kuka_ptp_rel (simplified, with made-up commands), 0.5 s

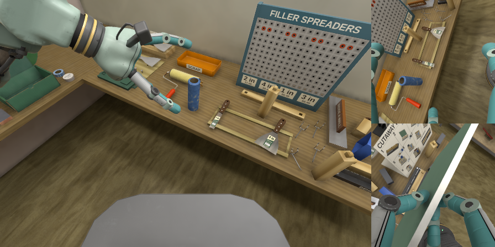R joints 150 61 -136 62 142 -163 -101, 347 -720 547, -29 -52 -80, -87 49 -1, 4, tips 0 -14 146, 3 6 143, -8 6 142. L joints 78 40 -48 128 -113 90 -111, 423 34 441, 22 -71 -67, -97 -20 -10, 142, tips 0 82 147, 71 -41 147, -71 -41 147. Torso joints 460. Base. Head 0 51. Camera 102 -6 689, 62 0 -79, 0 -100 0

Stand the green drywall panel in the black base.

R: PTP_REL {A1 -6.01, A2 2.64, A3 6.62, A4 -2.06, A5 -5.91, A6 4.09, A7 -4.09}
R: GRIP(3.3)
L: PTP_REL {A1 0.26, A2 -0.55, A3 -0.35, A4 -0.14, A5 -0.41, A6 0.12, A7 0.34}
SET_base({forward -0.1, left 0.2, turn_left 0.02})
